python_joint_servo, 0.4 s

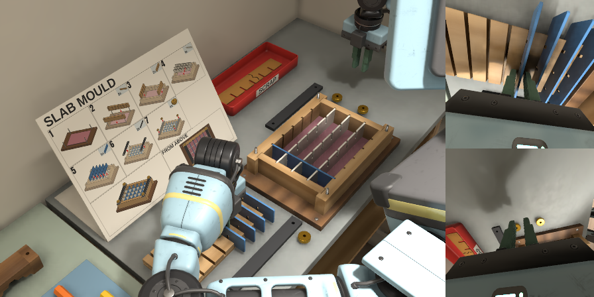R joints 122 46 -83 81 91 -99 -61, 585 -321 98, -1 0 -100, -99 -11 1, 17. L joints 116 56 -85 115 -91 93 -113, 466 267 37, 0 0 -100, 15 -99 0, 17. Torso joints 371. Base. Camera -92 717 971, 55 -46 -70, -66 -75 -2
right.servo_j([2.136, 0.807, -1.450, 1.420, 1.587, -1.736, -1.064])
right.gripper.move(0.017)
left.servo_j([2.024, 0.983, -1.484, 2.002, -1.585, 1.617, -1.974])
left.gripper.move(0.017)
torso.move(0.371)
base.move(0.000, 0.000, 0.000)

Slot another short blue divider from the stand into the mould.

left.servo_j([2.024, 0.984, -1.484, 2.000, -1.586, 1.616, -1.977])
left.gripper.move(0.000)
